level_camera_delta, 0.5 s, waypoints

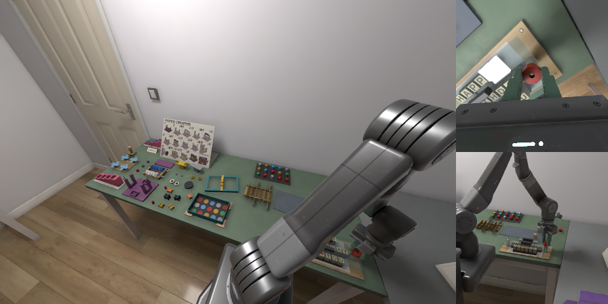R 513 680 243, 0 100 0, 60 0 -80, 29. Base. Camera 751, 0 60 80, 100 0 0

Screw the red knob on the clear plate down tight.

R500500500500478500515 B500500500
